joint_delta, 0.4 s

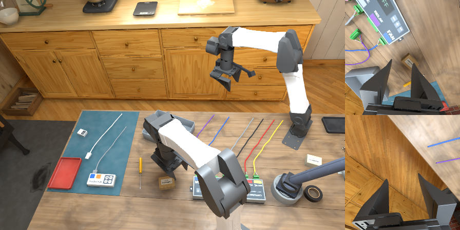R joints 1 27 73 82 91 1, 398 -295 115, -4 -2 -100, 0 100 -2, 75. L joints 15 11 94 75 88 5, 325 217 114, -2 -4 -100, 18 98 -4, 51. Camera 65 488 880, 45 -47 -76, -78 -63 -8

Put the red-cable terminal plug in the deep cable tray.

L723446579483500541484
